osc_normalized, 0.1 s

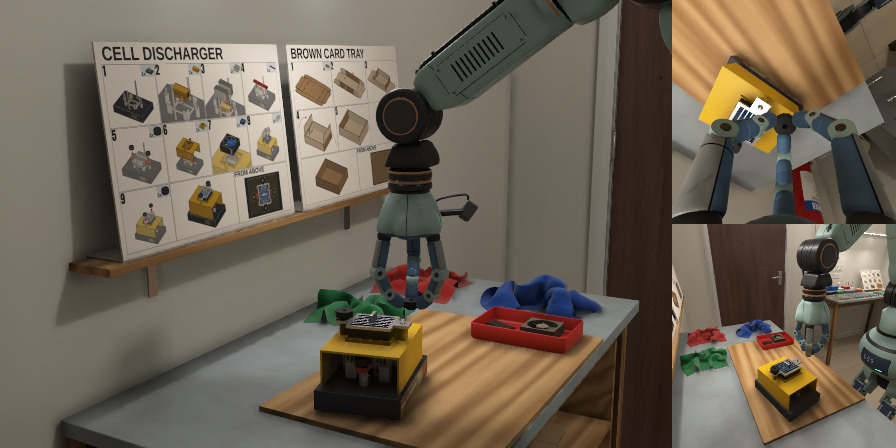R 470 57 171, -1 1 -100, -35 94 1, 20, tips 0 -18 146, 17 10 146, -15 9 146. Base. Camera -24 1043 495, 52 -83 -20, -85 -53 -1

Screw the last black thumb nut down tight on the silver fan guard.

[0.038, -0.037, 0.001, 0.012, -0.009, 0.301, 0.93, 0.000, 0.000, 0.000, 0.000, 0.000, 0.000, 0.000, 0.000, 0.000, 0.000, 0.000, 0.000]
